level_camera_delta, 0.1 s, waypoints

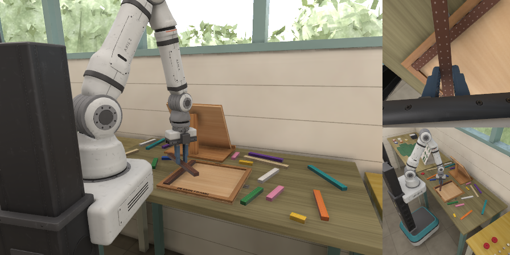R -44 351 914, -1 100 0, 88 0 48, 19. Base. Camera 440, 0 24 97, 100 2 0

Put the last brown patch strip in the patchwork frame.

R534473460500472499481 B500500500
